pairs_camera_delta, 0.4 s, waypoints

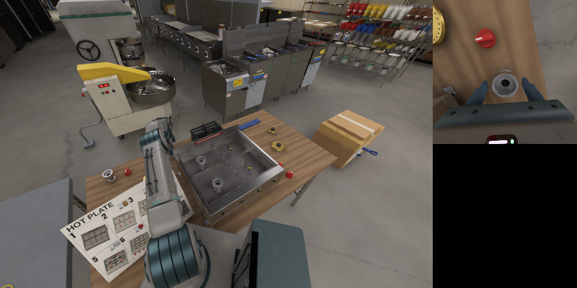R -312 39 1105, -1 72 70, -30 -67 68, 74. Base. Head -78 44. Camera 857, 0 -72 -70

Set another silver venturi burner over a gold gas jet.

position x=+0 y=+2 z=+1 rotation rx=+0.0 ry=+0.4 rz=+0.4 grip=-40
